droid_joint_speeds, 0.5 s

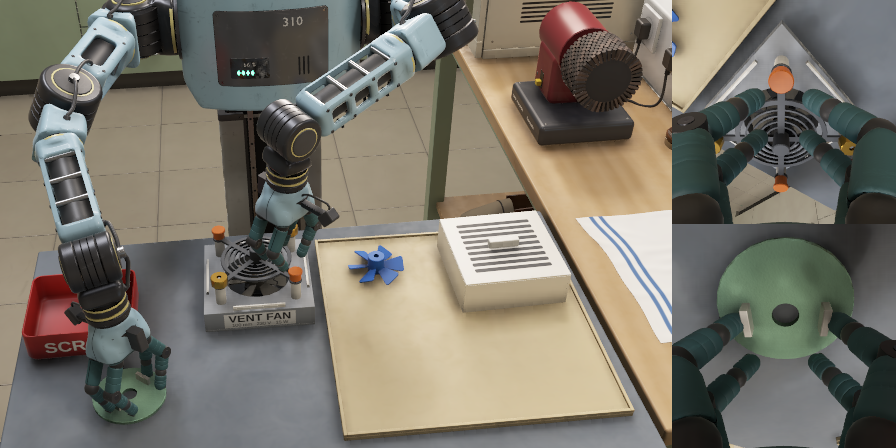R joints 93 24 -117 42 -62 66 53, 655 -244 25, 12 14 -98, -76 65 0, 59, tips 19 -36 131, 19 39 131, -19 28 131, -19 -28 130. L joints 114 6 -117 75 -55 73 12, 490 -19 121, -6 -6 -100, 69 -72 0, 26, tips 19 21 130, 19 -22 131, -19 -21 131, -19 21 131. Torso joints 682. Base. Camera 1542 -82 977, -79 11 -61, 13 99 0

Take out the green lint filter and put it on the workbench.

[0.01, 0.01, 0.00, 0.02, 0.00, 0.00, 0.02, 0.59, 0.000, -0.001, 0.000, 0.000, 0.002, 0.000, 0.000, 0.002, 0.001, 0.000, 0.000, 0.000, 0.00, 0.01, 0.00, 0.01, 0.00, 0.00, -0.01, 0.76, 0.000, 0.000, 0.000, 0.000, 0.000, 0.000, 0.000, 0.000, 0.000, 0.000, 0.000, 0.000, 0.000, 0.000, 0.000, 0.000]
